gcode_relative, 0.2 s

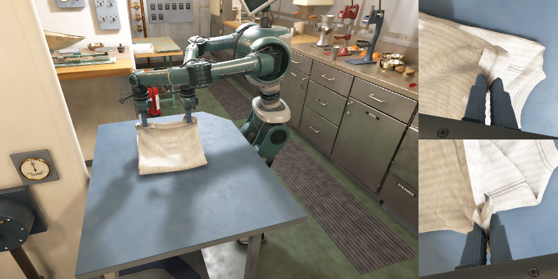R 385 173 940, 0 0 -100, 24 -97 0, 6. L 583 211 946, 1 -1 -100, 24 -97 1, 7. Base. Camera 335 1254 1490, -4 -85 -52, -100 4 0

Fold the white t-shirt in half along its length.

T1 G91 G1 X1.4 Y-4.6 Z-4.3 A0.5 B0.0 C0.0 S6.5
T2 G91 G1 X1.8 Y-4.7 Z-5.0 A0.5 B0.0 C0.0 S6.9
